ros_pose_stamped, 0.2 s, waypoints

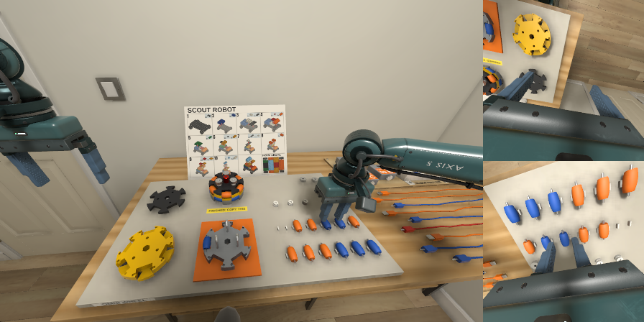R 393 -270 67, 0 0 -100, 0 100 0, 33. L 402 322 222, 0 0 -100, 0 100 0, 110. Base. Head -4 32. Camera 119 -6 426, 84 -6 -53, -7 -100 0
right_pose: {position: {x: 0.3931, y: -0.2698, z: 0.0667}, orientation: {x: 0.000, y: 1.000, z: -0.002, w: 0.001}}
right_gripper: {position: 0.0325}
left_pose: {position: {x: 0.4021, y: 0.3219, z: 0.2218}, orientation: {x: -0.001, y: 1.000, z: 0.000, w: 0.000}}
left_gripper: {position: 0.1100}
base: {forward: 0.0000, left: 0.0000, turn_left: 0.000}
head: {pan: -0.069, tilt: 0.561}

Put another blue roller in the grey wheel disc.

right_pose: {position: {x: 0.3931, y: -0.2697, z: 0.0648}, orientation: {x: 0.001, y: 1.000, z: -0.002, w: 0.002}}
base: {forward: -0.0002, left: 0.0000, turn_left: 0.000}
head: {pan: -0.067, tilt: 0.564}
